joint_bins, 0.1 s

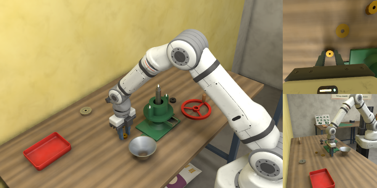R joints 61 42 98 0 41 9, 333 -491 840, 0 1 -100, -94 -34 0, 30. Torso joints 481. Base. Camera 644 321 1709, -35 -72 -60, -88 46 -3

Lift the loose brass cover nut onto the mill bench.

128 128 128 128 128 128 90 128 128 128 128
